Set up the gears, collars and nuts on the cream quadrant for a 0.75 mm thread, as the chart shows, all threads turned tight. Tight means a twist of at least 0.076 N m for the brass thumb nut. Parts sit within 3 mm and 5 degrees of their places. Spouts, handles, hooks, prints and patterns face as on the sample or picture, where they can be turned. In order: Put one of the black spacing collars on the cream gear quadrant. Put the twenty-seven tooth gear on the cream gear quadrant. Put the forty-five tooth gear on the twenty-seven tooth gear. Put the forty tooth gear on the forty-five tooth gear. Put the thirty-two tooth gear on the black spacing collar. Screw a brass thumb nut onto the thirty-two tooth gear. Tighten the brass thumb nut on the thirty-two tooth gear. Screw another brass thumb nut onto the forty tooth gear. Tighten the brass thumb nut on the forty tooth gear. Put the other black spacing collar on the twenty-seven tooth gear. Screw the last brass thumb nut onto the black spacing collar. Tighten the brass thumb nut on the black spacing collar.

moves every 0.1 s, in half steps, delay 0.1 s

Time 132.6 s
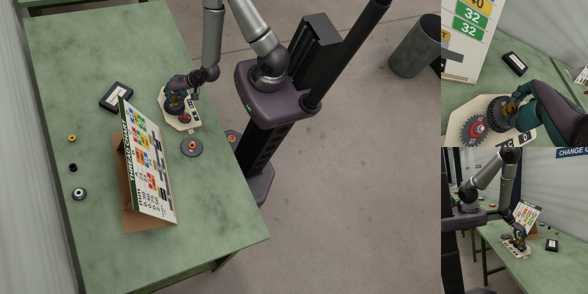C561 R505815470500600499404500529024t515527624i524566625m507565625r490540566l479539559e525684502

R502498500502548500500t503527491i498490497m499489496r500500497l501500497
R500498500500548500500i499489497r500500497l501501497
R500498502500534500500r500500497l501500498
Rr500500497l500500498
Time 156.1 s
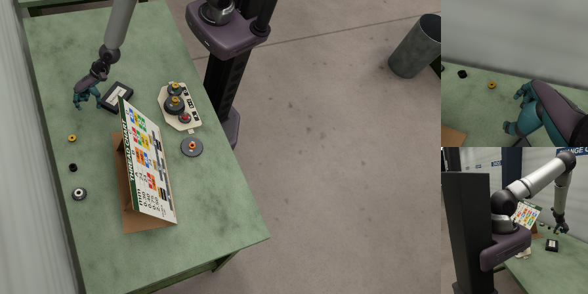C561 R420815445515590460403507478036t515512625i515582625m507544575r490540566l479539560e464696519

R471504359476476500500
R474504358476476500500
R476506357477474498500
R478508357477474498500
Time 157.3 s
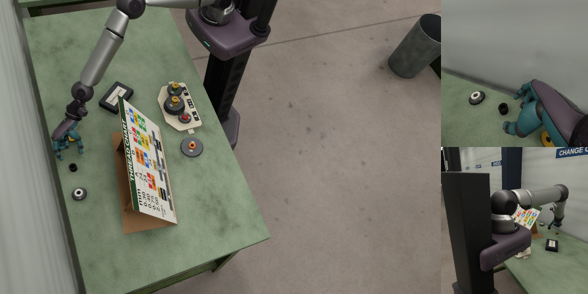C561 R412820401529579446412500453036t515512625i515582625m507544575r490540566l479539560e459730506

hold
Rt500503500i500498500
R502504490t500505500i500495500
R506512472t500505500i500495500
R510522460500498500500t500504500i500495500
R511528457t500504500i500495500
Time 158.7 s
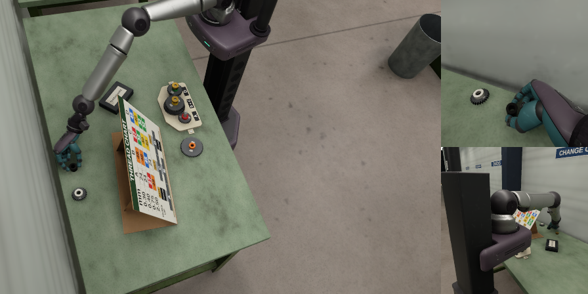C561 R414829393529579446412500453014t515526625i515565626m507544575r490540566l479539560e464741496

Rt500508498i501493498m500500498r500500498l500500499
Rt501513496i502488496m500500497r500500497l501500497
R501490503t501515496i502486495m500500497r500500497
R501466507498496499500t501515496i502485495m500500497r500500497l501501497
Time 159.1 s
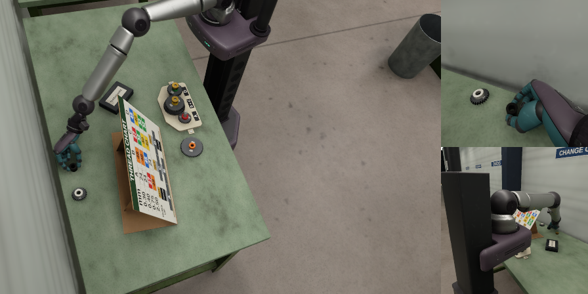C561 R414829393529579446412500453012t515527624i515563625m507544572r490540564l479539557e464741496

R504440520498490499500m500500497r500500497
R515422549500478500500m500500497r500500497l500500498
R530418578499470502500m500500497r500500497l500500498
R549430602500470500500
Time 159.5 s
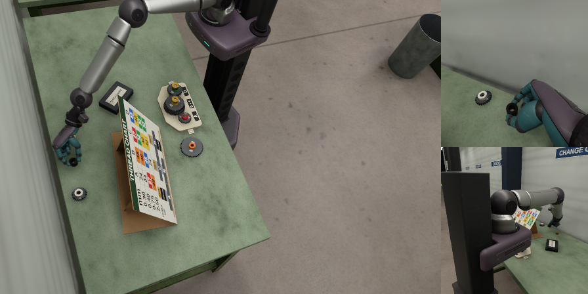C561 R416819398534579449417500445012t515527624i515563625m507544568r490540560l479540555e460731505

R565444616498474499500i502486496m500500497r500501497l500501498
R579460620
R585470621500490500500m500500497l500501498
R593476618500494500500m500500497r499501499
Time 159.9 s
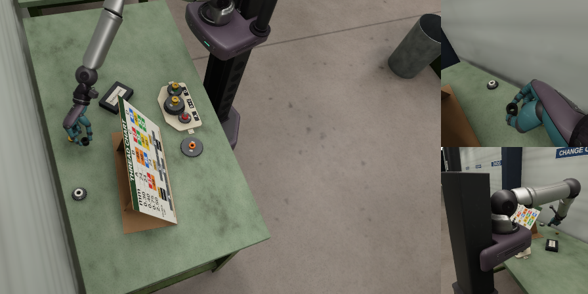C561 R427812417539579452423500436012t515527624i515563625m507544565r490541557l479541552e453720527

R596478615
R601478611
R605478606m500501499r500501499l500501499
R610474600501496498500
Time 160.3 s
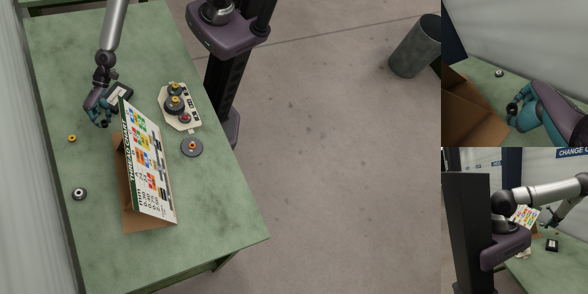C561 R443808435539579453424500435012t515527624i515564625m507545563r490542557l478541551e453715548

R616472592500492500500
R619466580500488500500
R626464570498484499500e523480575
R630464558501480498500e522476557
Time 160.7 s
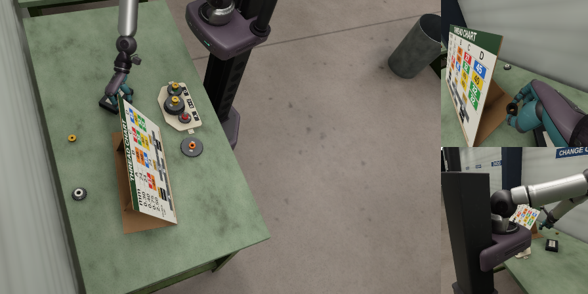C561 R462803449542579455427499432012t515527624i515564625m507545562r490542556l478542551e456711563

R634466549501476498500e520478542
R637470537501472498500e514478522
R642478526500466500500e506484505
R643494516500460500500e496498480
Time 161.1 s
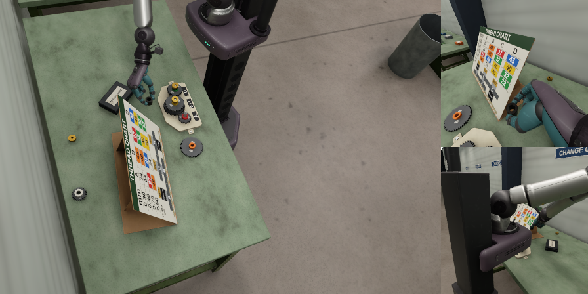C561 R484799456548579462438500422012t515527624i515564625m507545562r490542556l478542551e459707568

R642510507500456500500e484514457
R637528500500454500500e475530440
R625540496499456497500e470544431
R598548497501464498500e474556437
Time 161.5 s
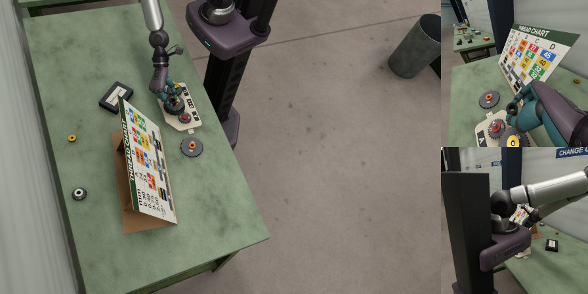C561 R507802457556579475459500409012t515527624i515564625m507545562r490542556l478542551e456711560

R568546496500474500500e479552450
R538532500500486500500e488534470
Re494514484
hold
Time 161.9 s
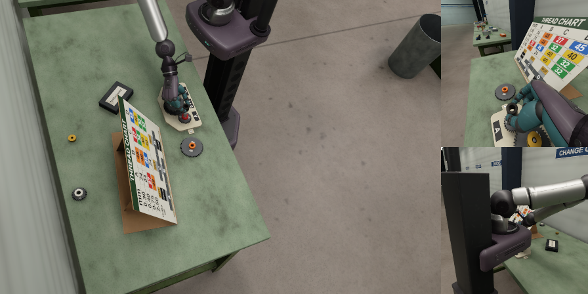C561 R515808457559579481469500405012t515527624i515564625m507545562r490542556l478542551e453718554

hold
hold
R502506501
R503514499
R503522499
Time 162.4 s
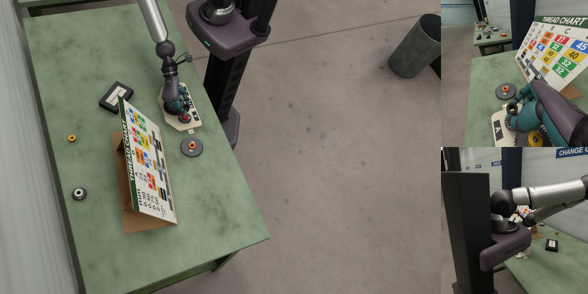C561 R515809457559579481470500405012t515527624i515564625m507545562r490542556l478542551e453719554

R502526501
R501530503
R501530503
R500530500
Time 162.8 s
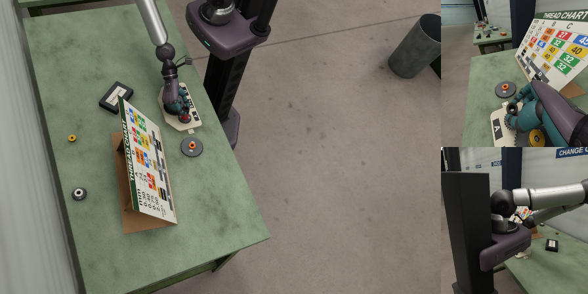C561 R516813457559579481470500405012t515527624i515564625m507545562r490542556l478542551e452724554

R502526501
R502524501
R501522503
hold
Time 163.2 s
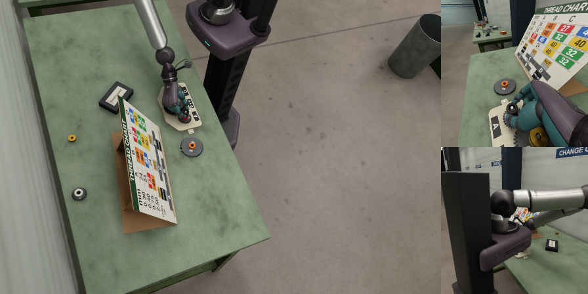C561 R516818457559579481469500405012t515527624i515564626m507545562r490542556l478542551e451729553

hold
hold
R502500501
hold
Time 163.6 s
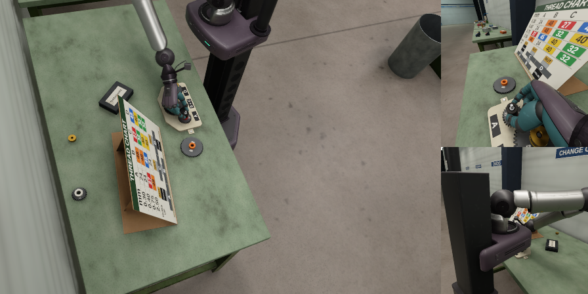C561 R515819457559579481469500405012t515527624i515564626m507545562r490542556l478542551e451730554

hold
Rt501507499i501492498
R501496503t500501500i500500501
Rt500498500i500502500
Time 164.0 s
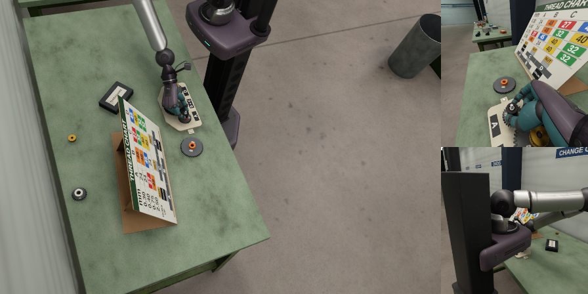C561 R515820457559579481469500405013t515527624i515564626m507545562r490542556l478542551e451730553

Rt500496500i500504500
Rt500494500i500507499m500500502r500499502l500499501
R502494501t500496500m500498507r500497503l501497503
R502480501t500499500m500498507r500499506l500499504
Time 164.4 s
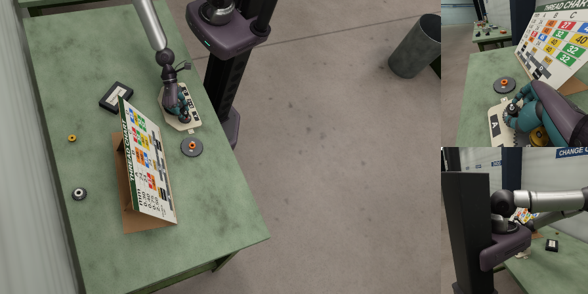C561 R515819457559579481469500405021t515522624i515570626m507545564r490541557l478541551e451730554

R502464501i500501500m499499507r500499504l500499503
R502454501m499500505r500500503l500501504
R502454501i500499500m500500504r500500502l501499504
R502468501m500500502r500500502l501499504
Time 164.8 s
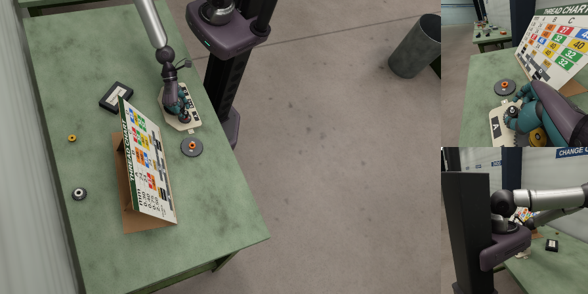C561 R516814457559579481469500405021t515522624i515573626m506543572r490540562l478540556e452723553

Rm500500501r500500502
Rr500500502
Rr500500502
hold
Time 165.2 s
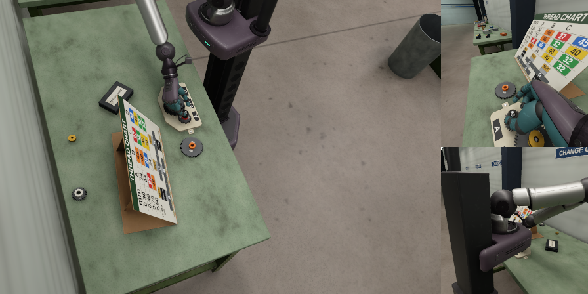C561 R515811457559579481469500405021t515522624i515572625m506543574r490540566l479539560e452721553

hold
Rt500499500i500502500m500500501
Rt500492502i501510502m499501512
Rt500480501i503521501m498515535
Rt501472499i507526499m499537546
Rt501475497i506519498m499558536
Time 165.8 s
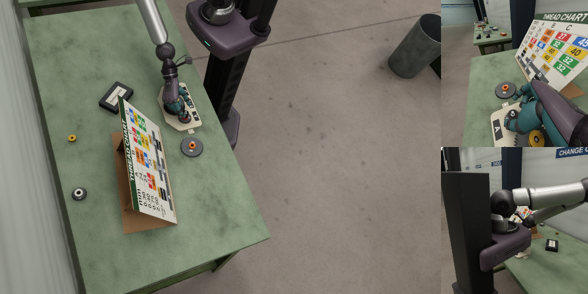C561 R515811457559579481469500405045t514509626i517588627m505549600r490540566l479539560e452721553

Ri505513497m502546516
Rm502527502
Rm501510499
Rt500499500i501501500
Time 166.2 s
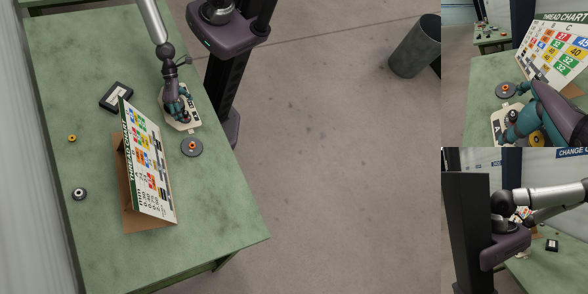C561 R515811457559579481469500405096t515489623i523605624m506604626r490540566l479539560e452721553

R497498503t500510502i501492502m500494500
R479492503501508503500t500517501i500483501m500488500
R453486507502516505500m500488500
R421478509507528510500t500510500i500490500m500488500
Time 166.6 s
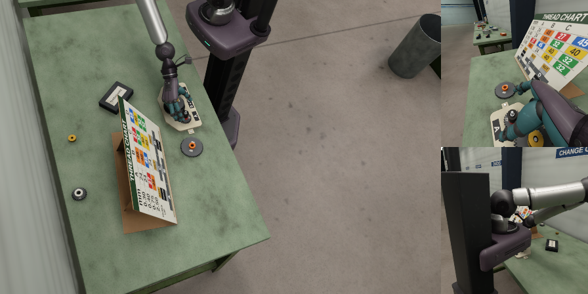C561 R514810457558579480468500405079t515501625i524593626m506597625r490540566l479539560e453719555

R394476510509534513500t500506500i500489500m500488500
R378474512512538517500t500508500i500494500m500488500e529414518
R370476510513538519500t500505500i500495500m500495500
R369480507519536522500t500504500i500498500m500496500
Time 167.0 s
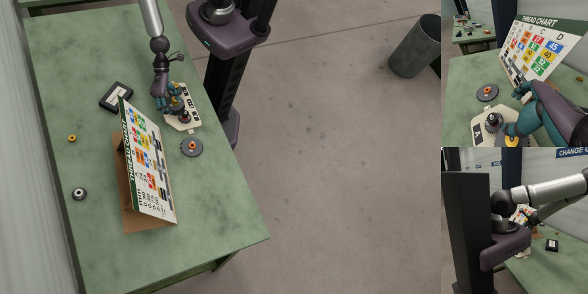C561 R496807458548584475451502413056t515511624i523582625m506582625r490540566l479539560e457706558

R369486503519530524500m500499500
R368490489519522524500t500507500i500496500m500496500r500501498l500500499
R369492479519516522500t500502500i500499500m500499500r500501500l501500500
R369492463515510516500r500500501l500500501
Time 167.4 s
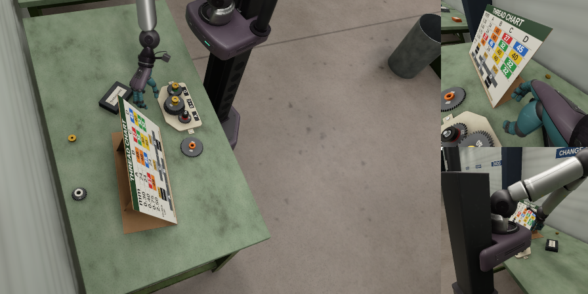C561 R474805458533592477437503423048t515516625i523579625m506579625r490540565l479539559e463691549

R372490454510506511500t500498500l500500501
R372490447
R374492444502502505500
R378494441503502503500
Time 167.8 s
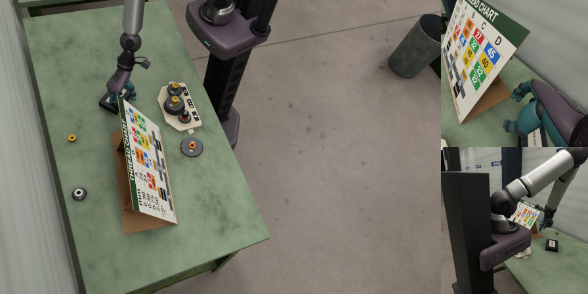C561 R452804450527595482434504425050t515514625i524579625m506579625r490540566l479539560e466687535

R379498437504502506500
R381502434506502507500
R384510431507502510500
R387524430510502516500
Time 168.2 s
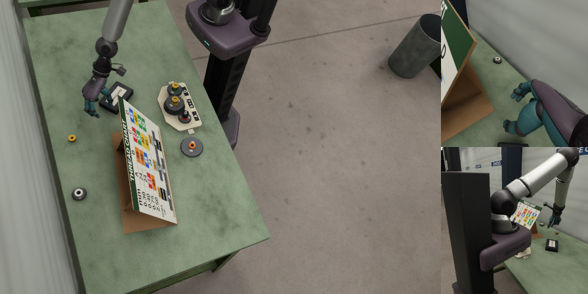C561 R432804440524596484433504426050t515514625i524579625m506579625r490540566l479539560e467691520

R394536429514502522500
R407552430520502529500
R423562433522500532500
R446566446519500531500
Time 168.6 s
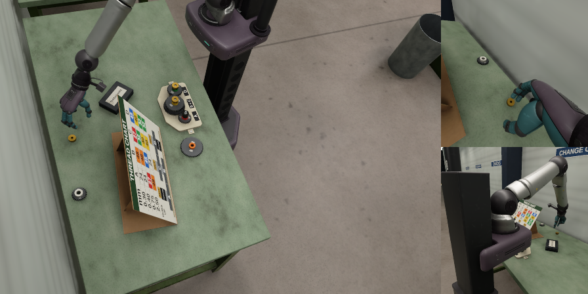C561 R414811429513599492432503427050t515514625i524579625m506579625r490540566l479539560e471702500

R467558462515500525500
R482540483
hold
R497506501
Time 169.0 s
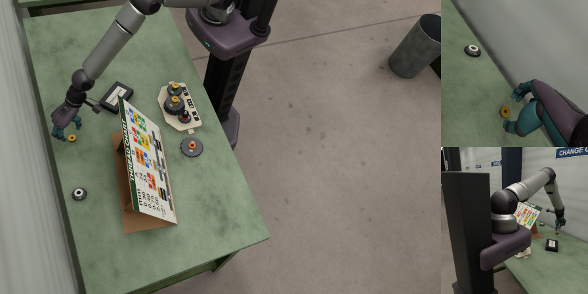C561 R408820422501600500432501427050t515514625i524579625m506579625r490540566l479539560e474710489

R501502503499500502500
hold
hold
hold
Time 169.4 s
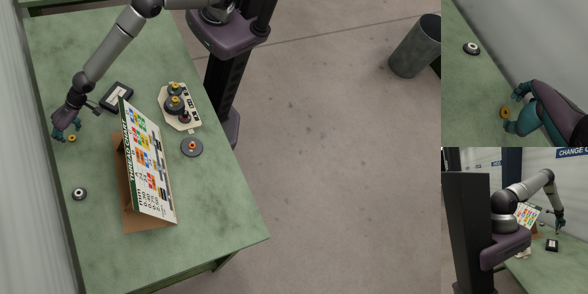C561 R408821422500600500432500427050t515514625i524579625m506579625r490540566l479539560e474711489

hold
hold
R499498506
hold
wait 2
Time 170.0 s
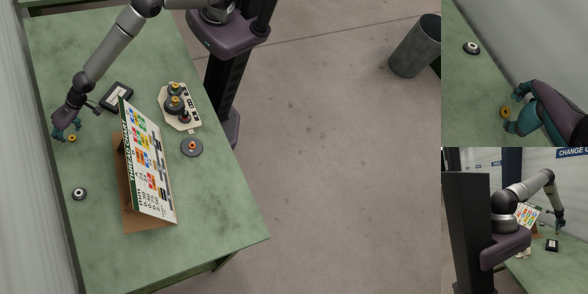C561 R408821423500600500432500427050t515514625i524579625m506579625r490540566l479539560e474710489

hold
R502516501t500505500i500495500m500495500
R502534501
R504546502t500505500i500495500m500495500
R502544501t500504500i500495500m500495500
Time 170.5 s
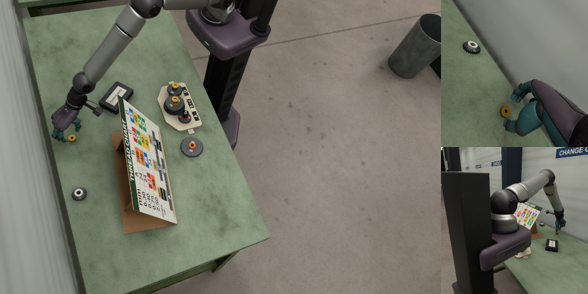C561 R408824423500600500432500427042t515518625i523575625m506575625r490540566l479539560e473714489

R502532501t500504500i500495500m500495500
Rt499504500i500495500m500495500
R501508503t499505500i500495500m500495500
Rt500505500i500495500m500495500
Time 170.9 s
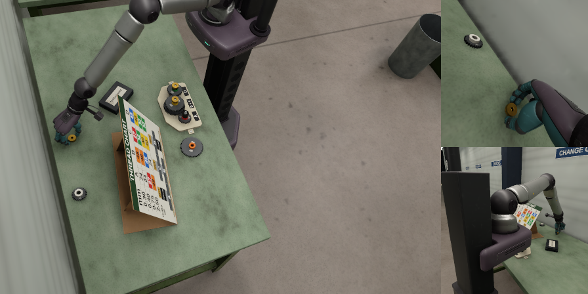C561 R408829422500600500432500427031t515523625i523569625m506569625r490540566l479539560e473717489

Rt500505500i500495500m500495500
Rt500505500i500495500m500495500
Rt500501500i500499500m500499500
Rt501509498i499496499m500497499r500500499l500500499
